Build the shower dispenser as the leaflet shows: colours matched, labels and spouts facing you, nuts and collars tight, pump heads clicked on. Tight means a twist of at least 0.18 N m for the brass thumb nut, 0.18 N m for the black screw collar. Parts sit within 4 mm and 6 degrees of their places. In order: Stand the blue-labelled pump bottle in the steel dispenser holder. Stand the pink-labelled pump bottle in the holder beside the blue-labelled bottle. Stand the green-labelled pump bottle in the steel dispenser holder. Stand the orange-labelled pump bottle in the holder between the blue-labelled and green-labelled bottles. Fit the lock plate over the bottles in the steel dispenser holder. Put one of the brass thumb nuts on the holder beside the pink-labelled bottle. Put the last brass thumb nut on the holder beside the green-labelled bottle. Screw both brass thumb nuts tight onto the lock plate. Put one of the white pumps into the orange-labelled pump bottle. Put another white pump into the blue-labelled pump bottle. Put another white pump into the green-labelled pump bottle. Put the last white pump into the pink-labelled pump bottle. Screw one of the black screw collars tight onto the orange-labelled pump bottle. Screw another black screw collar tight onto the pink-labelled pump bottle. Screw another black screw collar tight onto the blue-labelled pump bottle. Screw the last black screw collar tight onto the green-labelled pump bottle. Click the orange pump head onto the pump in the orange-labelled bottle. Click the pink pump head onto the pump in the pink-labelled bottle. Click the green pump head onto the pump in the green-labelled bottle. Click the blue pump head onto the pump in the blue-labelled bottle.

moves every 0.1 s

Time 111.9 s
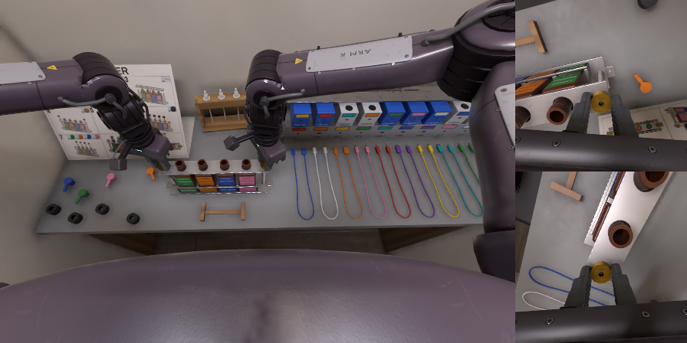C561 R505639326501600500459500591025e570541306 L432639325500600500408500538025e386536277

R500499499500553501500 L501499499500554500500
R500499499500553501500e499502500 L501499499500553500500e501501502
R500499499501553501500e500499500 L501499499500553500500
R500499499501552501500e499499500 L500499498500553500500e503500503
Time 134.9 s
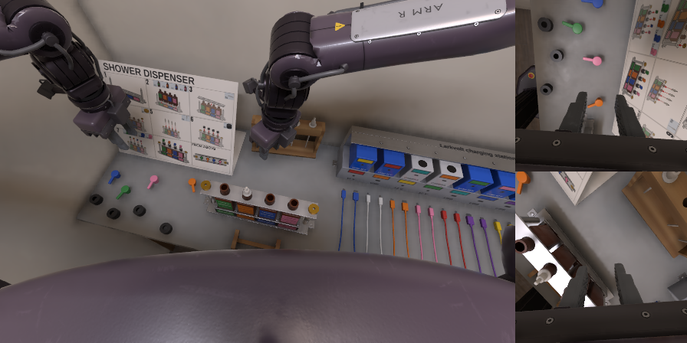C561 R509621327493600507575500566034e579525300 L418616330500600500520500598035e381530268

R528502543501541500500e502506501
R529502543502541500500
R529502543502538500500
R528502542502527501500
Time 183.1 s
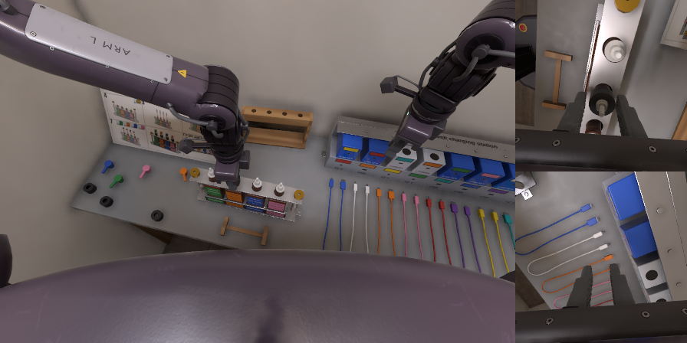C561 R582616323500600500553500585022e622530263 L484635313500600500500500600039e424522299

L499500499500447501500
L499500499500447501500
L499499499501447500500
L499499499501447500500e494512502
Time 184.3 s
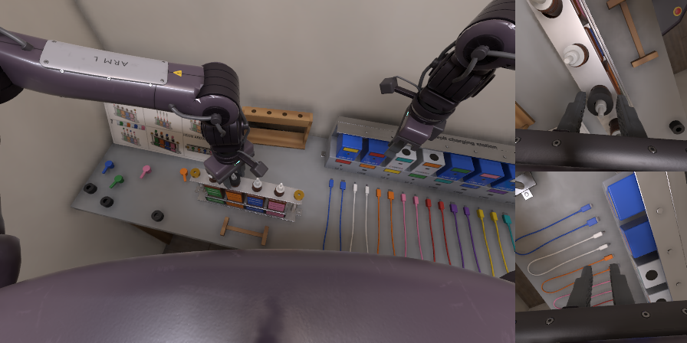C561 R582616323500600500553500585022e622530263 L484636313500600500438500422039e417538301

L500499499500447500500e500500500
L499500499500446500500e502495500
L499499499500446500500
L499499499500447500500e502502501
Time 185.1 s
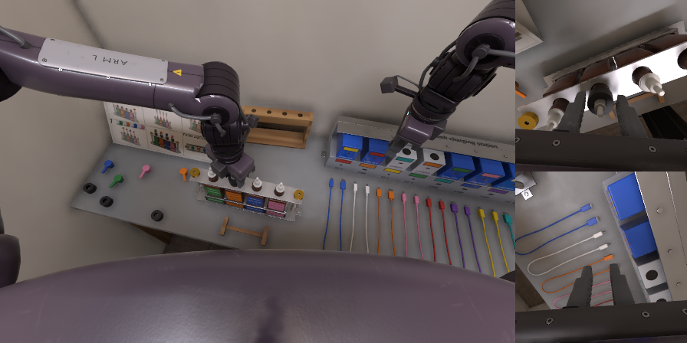C561 R582616323500600500553500585022e622530263 L484635313500600500583500444039e417537300

L499499499500459500500e501505501
L499500499500480500500
L499500499
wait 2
L499499499500501500492
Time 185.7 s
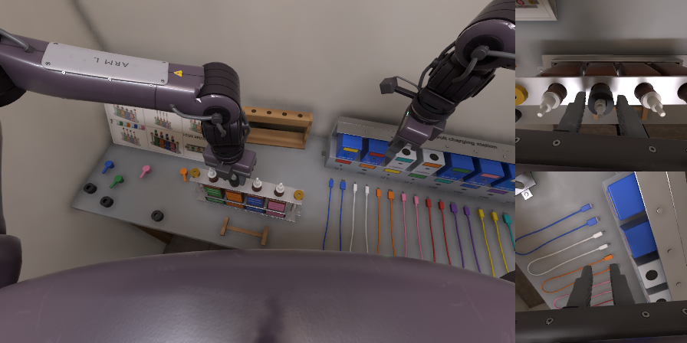C561 R582616323500600500553500585022e622530263 L484635313500600500595500468039e417539301

hold
hold
hold
L499499499500500499492
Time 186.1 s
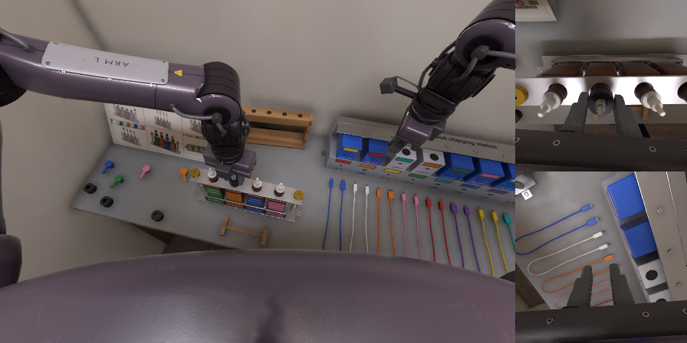C561 R582616323500600500553500585022e622530263 L484635313500600500595500468031e417538301

hold
hold
hold
L500500498500512500500
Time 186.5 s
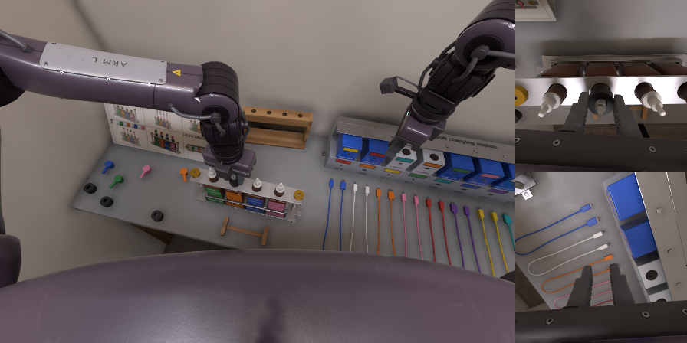C561 R582616323500600500553500585022e622530263 L484635313500600500594500465031e417538300

L500500498500534500500
L500500498500548500500e504488500
L499500499500552499500
L499500499500553499500
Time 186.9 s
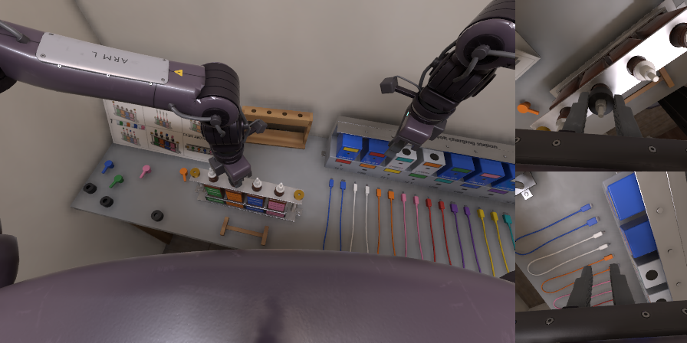C561 R582616323500600500553500585022e622530263 L484635313500600500548500412031e418534300

L500500498500553500500e507488500
L500500498500553500500
L499500498500553499500
L499500498499553499500e506487498
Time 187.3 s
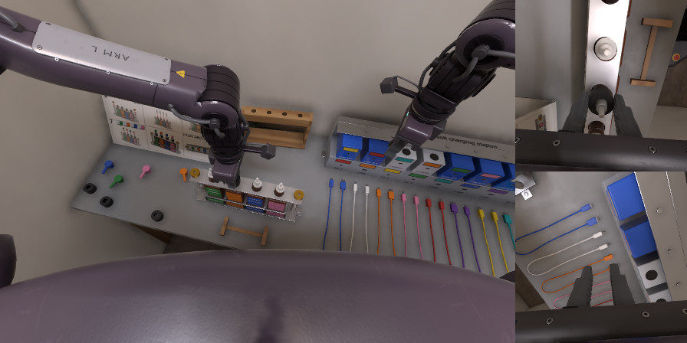C561 R582616323500600500553500585022e622530263 L484635313500600501469501405031e421529300

L499500498499553500500
L499500498500553500500
L499500498500553500500e509488499
L499500498499553500500
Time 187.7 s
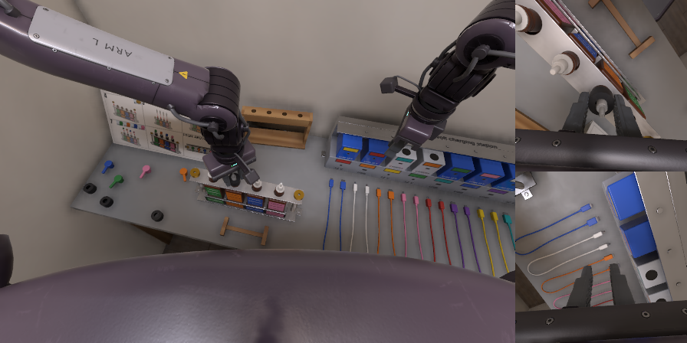C561 R582616323500600500553500585022e622530263 L484636313500600501409500458031e424523299

L499500498499553500500
L499500498500553500500e511487497
L499500498500553500500e507494499
L499500498499553500500
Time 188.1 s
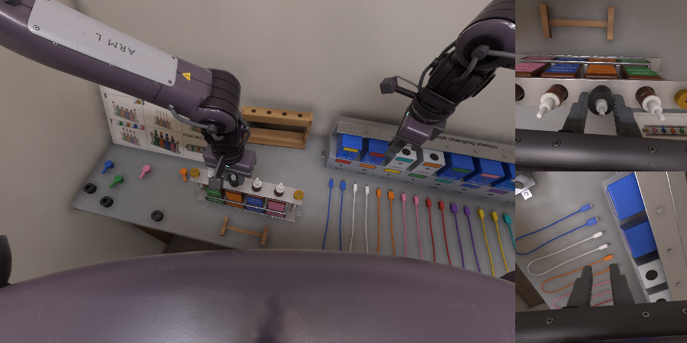C561 R582616323500600500553500585022e622530263 L484636313500600501407500538031e428518298

L499500498499553500500e500502501
L499500498500553500500
L499500498500553500500e500502501
L499500498499553500500
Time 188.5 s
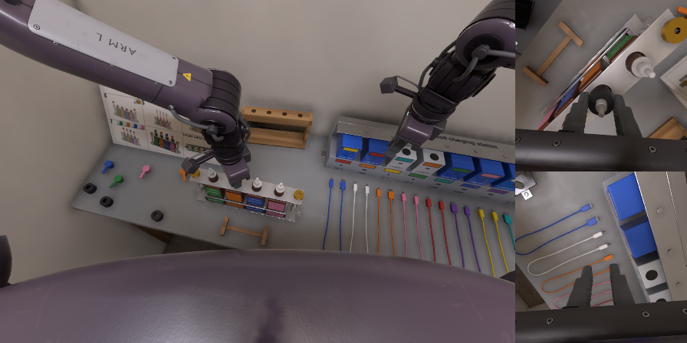C561 R582616323500600500553500585022e622530263 L484636313500600501464499593031e428518298

L499500498499553500500e500502501
L499500498499553500500
L499500498499553500500e499502501
L499500498499553499500e498503501
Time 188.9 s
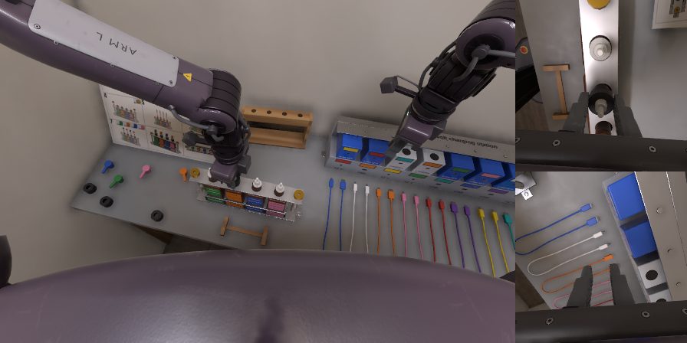C561 R582616323500600500553500585022e622530263 L484636313500600501544499590031e428517298

L498500498499553500500e498504502
L499500499499553500500
L499500499499553500500
L499500498500541500500
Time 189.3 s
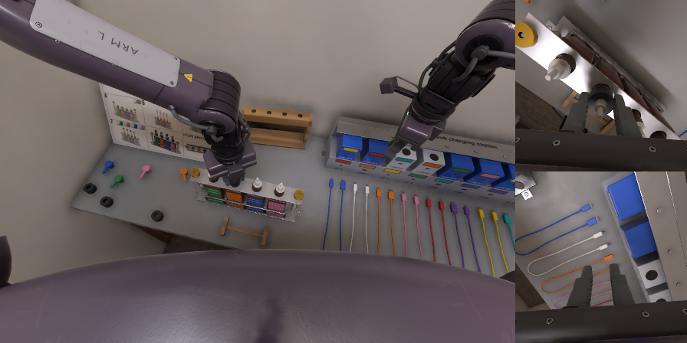C561 R582616323500600500553500585022e622530263 L484636313500600500595500532031e430516298

L499500498500519500500
hold
hold
L499500499499500500510
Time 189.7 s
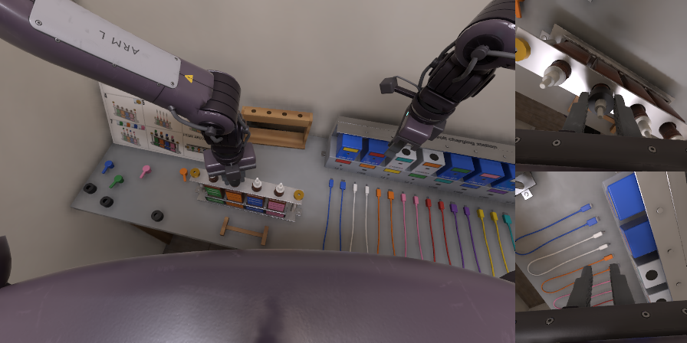C561 R582616323500600500553500585022e622530263 L484636313500600500597500523031e431515297

L499500499500500500508
hold
hold
hold
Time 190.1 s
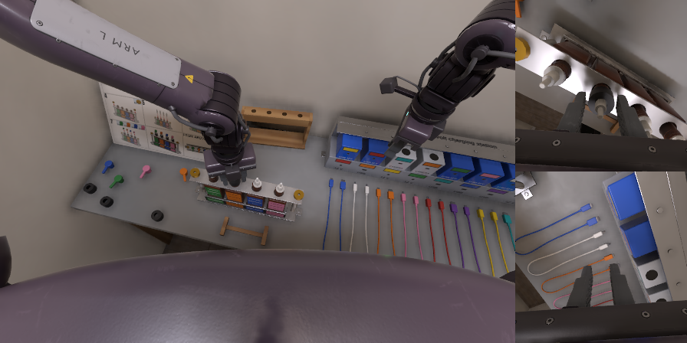C561 R582616323500600500553500585022e622530263 L484636313500600501597500523039e431515297

hold
L499499499500496500500
L499499499500477500500
L499499499500458500500
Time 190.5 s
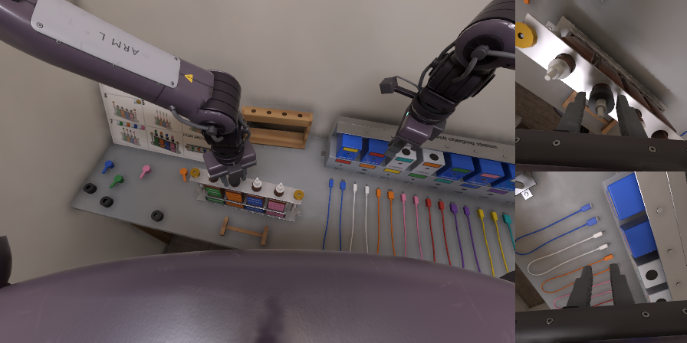C561 R582616323500600500553500585022e622530263 L484636313500600500589500546039e430516298

L499499499500449500500
L499500499500447500500
L499500499500447500500
L499499499500447500500
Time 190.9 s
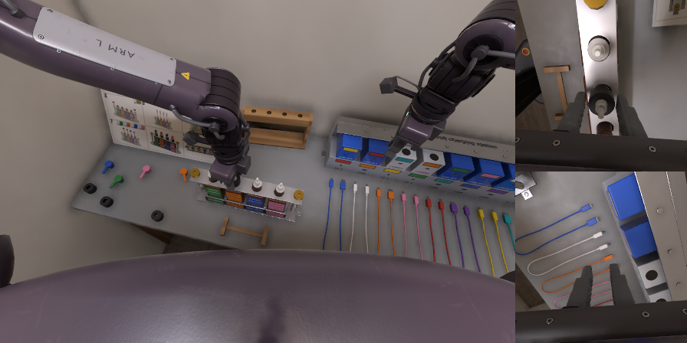C561 R582616323500600500553500585022e622530263 L484636313500600500528500596039e425523299

L499499499501448500500e493512502
L499500499501448500500
L499500498500447500500
L499499499500447500500
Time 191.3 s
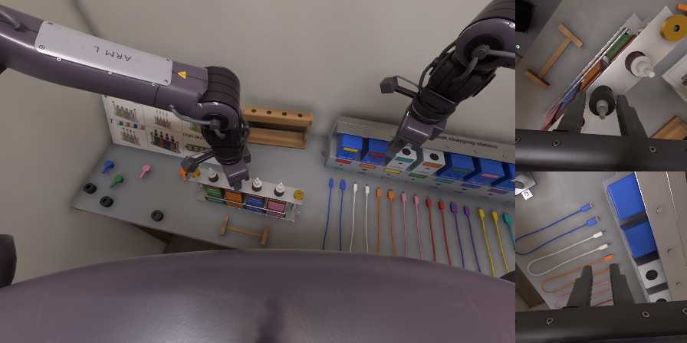C561 R582616323500600500553500585022e622530263 L484636313500600500449500586039e421529300

L499499499500447500500e495510501
L499500499500448500500
L499500499500448500500
L499500498500447500500
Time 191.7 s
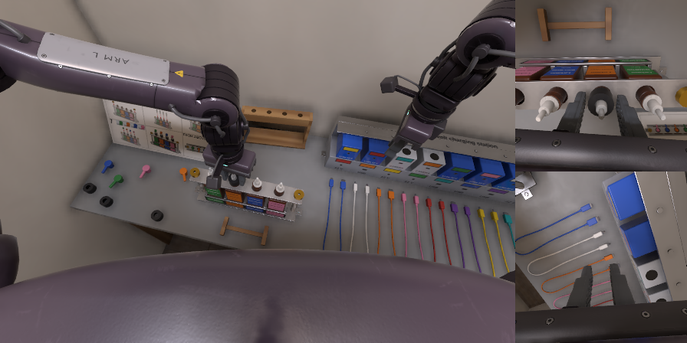C561 R582616323500600500553500585022e622530263 L484636313500600500403500522039e418534300

L499499499500447500500
L499499499500448500500e499510501
L499500499500448500500e501506501
L500500499500451500500e504499501
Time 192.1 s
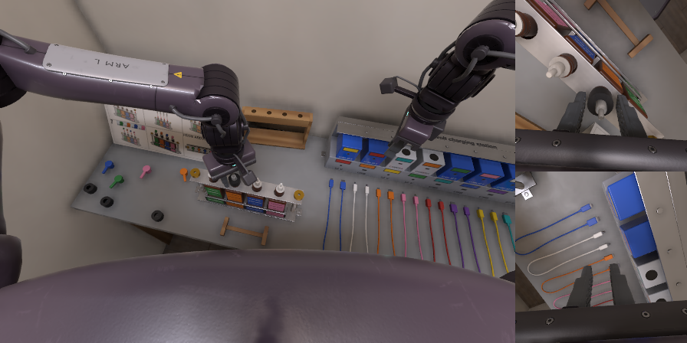C561 R582616323500600500553500585022e622530263 L484637313500600500416500445039e417539301

L499499499500469500500
L499499499
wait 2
L499500498500500500492
hold
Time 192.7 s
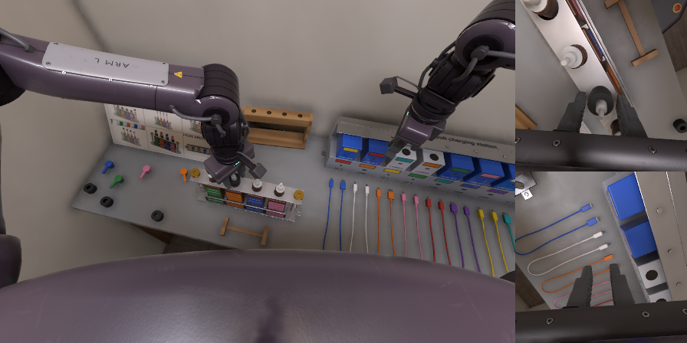C561 R582616323500600500553500585022e622530263 L484636313500600500427500431039e417538301

L499499499
hold
L499499499500500500492
hold
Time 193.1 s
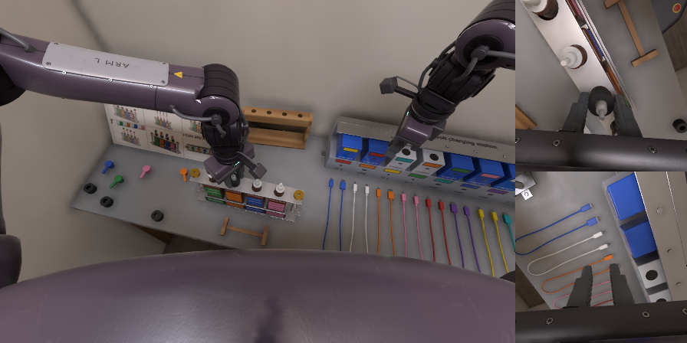C561 R582616323500600500553500585022e622530263 L484636313500600500427500431031e417538301

L499499499500504500500
L499499499501523500500
L499500499501542500500e506489500
L500500499500550500500
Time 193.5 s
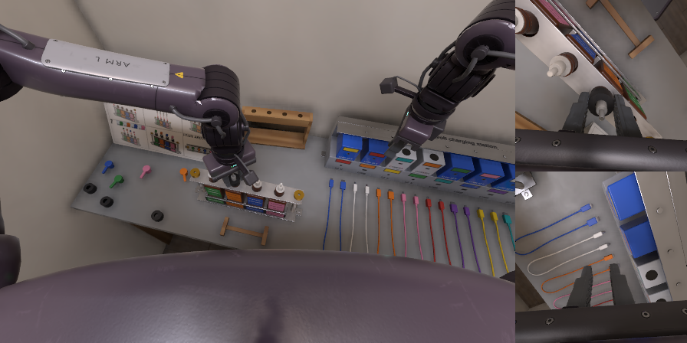C561 R582616323500600500553500585022e622530263 L484636313500600500408500460031e418535301

L500499499500552500500
L500499498500553499500e505487499
L499499498500553499500
L499500499500553499500
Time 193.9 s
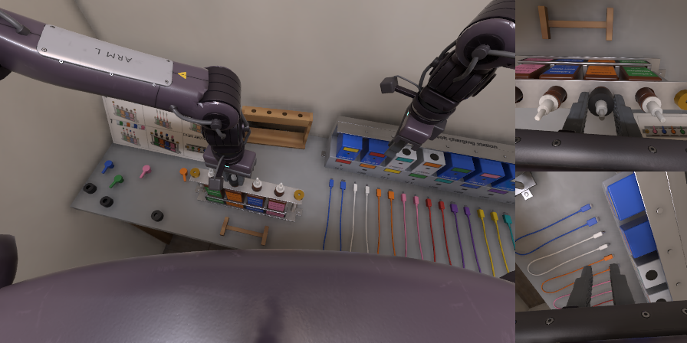C561 R582616323500600500553500585022e622530263 L484636313499600500408499539031e421530300

L500500499500552499500
L500499499500552499500e508487498
L500499498499553499500
L500499498499553499500
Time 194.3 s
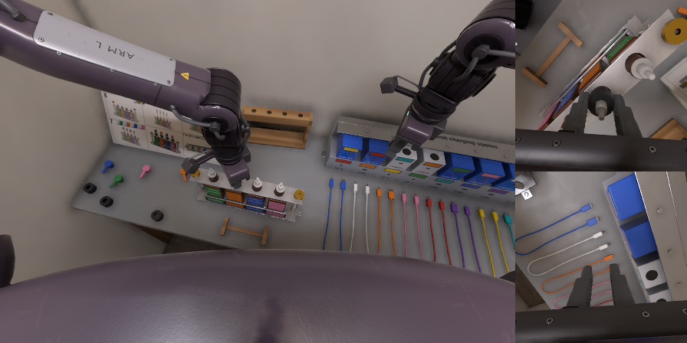C561 R582616323500600500553500585022e622530263 L484636313499600501465499593031e425524299

L500500498499550499500
L499500498499540499500
L499499497499529499500e506492498
L499499497499524500500
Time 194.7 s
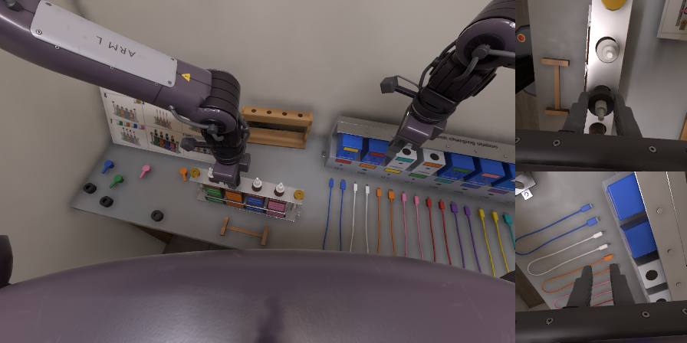C561 R582616323500600500553500585022e622530263 L484636313500600501525499597031e427519298

L499500497499524500500
L499500497499524500500
L499500498499525500500e502500501
L499500498500525500500e499505502
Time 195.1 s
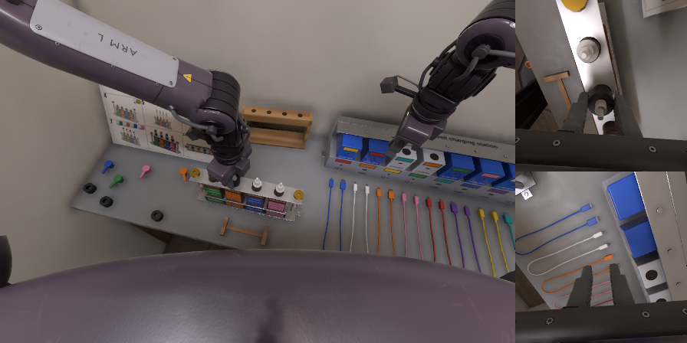C561 R582616323500600500553500585022e622530263 L484636313500600500557500582032e428518298

L498500498500523500500
L498500498500515500500
hold
hold
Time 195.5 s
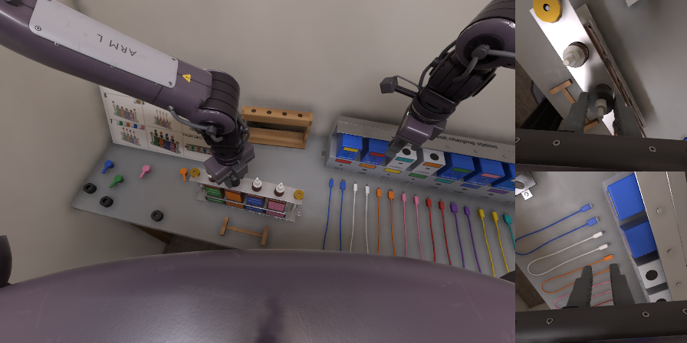C561 R582616323500600500553500585022e622530263 L484636313500600500573499568031e428518298

L499499499500501500519
hold
hold
hold
hold
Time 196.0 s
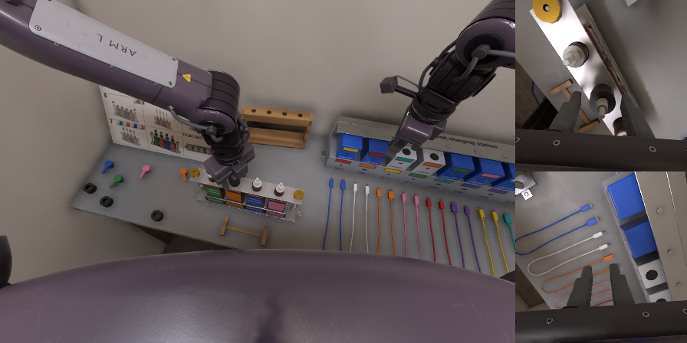C561 R582616323500600500553500585022e622530263 L484636313500600500574500568050e428518298

L499500499
L499498499
L498489499500498500500
L495479501500493500500
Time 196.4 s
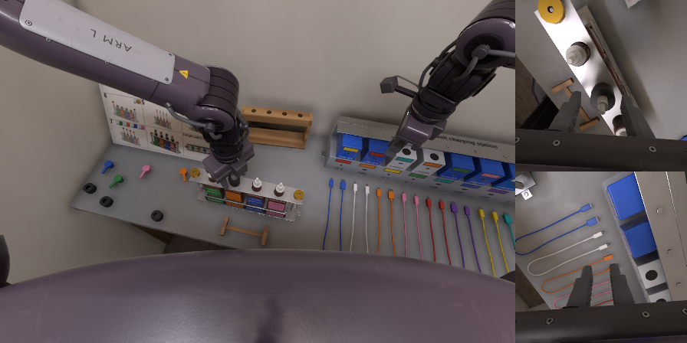C561 R582616323500600500553500585022e622530263 L483633313500600500572500570050e428517297

L482476507500483500500
L468479513500474500500
L458491514500470500500e460510490
L453503512500469500500e455525491
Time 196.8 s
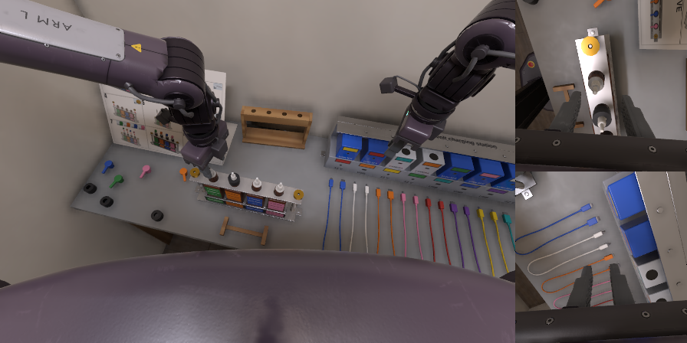C561 R581616323500600500553500585022e622530264 L469627318500600500539500592050e414516292

L452513507500469500500e457529489
L454519502500469500500e462530487
L456521496500469501500e465531485
L457522490500469501500e467530481
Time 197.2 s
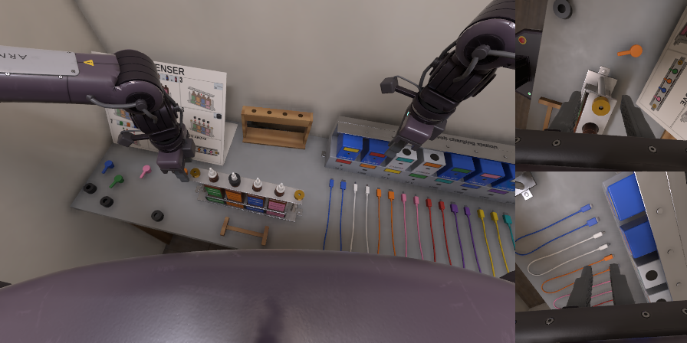C561 R582616323500600500553500585022e622530263 L449635319500600500491500600050e395529285

L461525484500469500500e468531477
L465528479500469500500e470533474
L468529475501469501500e476528474
L471528472500469501500e478525472
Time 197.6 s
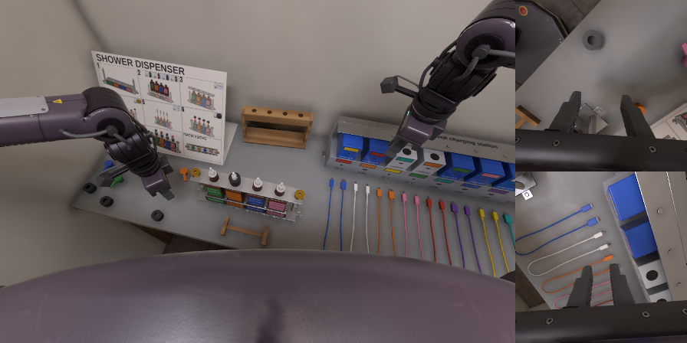C561 R582616323500600500553500585022e622530263 L434648309500600500446500584050e382542274

L473527471500470500500e480523469
L474526472501472500500
L481520478501478500500
L488512486500485500500
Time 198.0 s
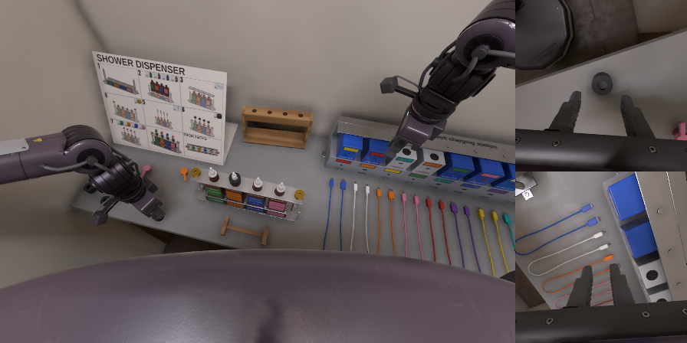C561 R582616323500600500553500585022e622530264 L424658299500600500418500557050e375550261

L495506493500493500500
L499502498500498500500
hold
L500499499
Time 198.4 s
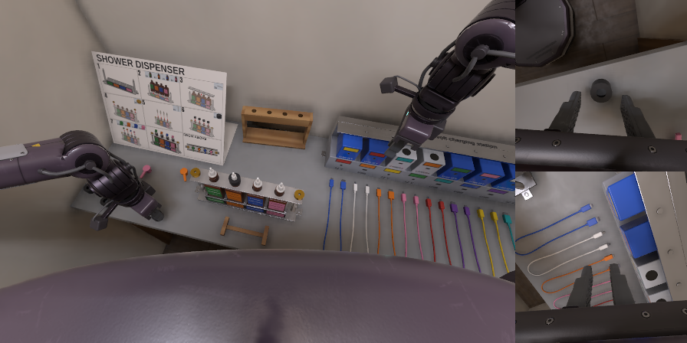C561 R582616323500600500553500585022e622530264 L423660298500600500416500553050e374551259

hold
hold
L500509499
L500519500
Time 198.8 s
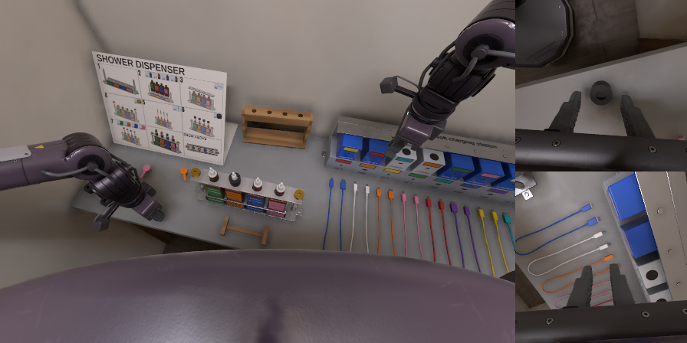C561 R582616323500600500553500585022e622530264 L423663298500600500416500554050e374551260

L500519500
L500514499
L500507498
hold
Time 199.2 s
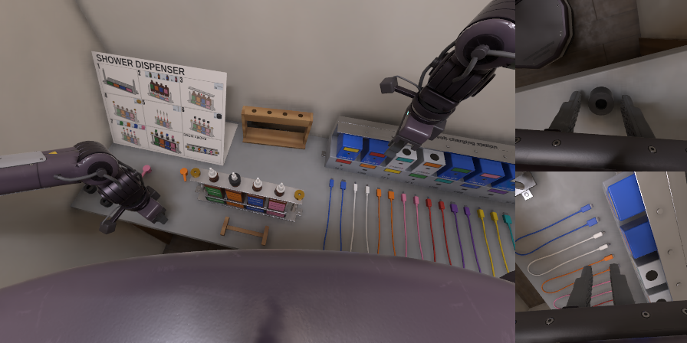C561 R582616323500600500553500585022e622530263 L423668298500600500416500554050e375553262

hold
L500500499500499500500
L500500500
hold
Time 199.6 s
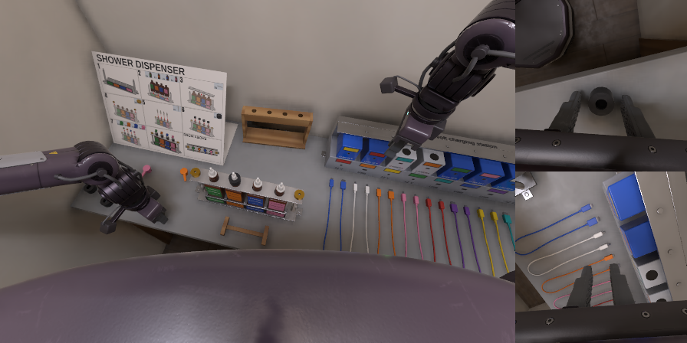C561 R582616323500600500553500585022e622530264 L423668298500600500415500553050e375553262

hold
hold
L500499499500500500493
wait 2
L500500499500500500493
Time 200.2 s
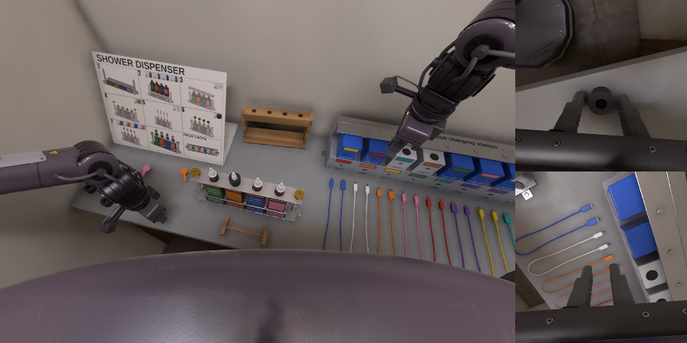C561 R582616323500600500553500585022e622530264 L423668298500600500415500553043e375553262

L500500499501500500493
L500499499501500500493
L500499498500500500493
L500499499500500500493
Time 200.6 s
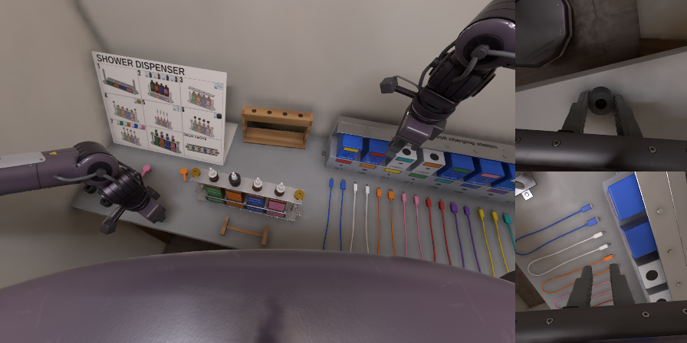C561 R582616323500600500553500585022e622530264 L423668298500600500415500553032e375553262

hold
L500500499500500500493
L500494500500498500504
L502483501500495500500
